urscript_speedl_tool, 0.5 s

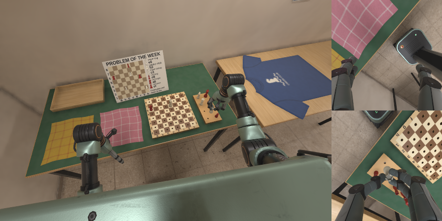R 293 672 448, -6 100 4, -86 -7 51, 4, tips 0 -10 145, 12 13 146, -12 11 147. L -273 671 185, 0 100 0, 80 0 -61, 126, tips 0 75 145, 12 -74 147, -12 -74 147. Base. Head -9 57. Camera 829, 0 84 54, 100 0 0

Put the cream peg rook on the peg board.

speedl(in_tool([0.095, 0.156, -0.032, 0.01, 0.01, -0.02]), a=5) # right
rq_move(255) # right
set_thumb([0.000, -0.001, 0.002]) # right
set_index([0.000, 0.000, 0.000]) # right
set_middle([0.000, 0.001, 0.001]) # right
speedl(in_tool([0.000, 0.000, 0.000, 0.00, 0.00, 0.00]), a=5) # left
rq_move(0) # left
set_thumb([0.000, 0.000, 0.000]) # left
set_index([0.000, 0.000, 0.000]) # left
set_middle([0.000, 0.000, 0.000]) # left
set_base([0.000, 0.000, 0.000])
set_head([0.00, 0.00])
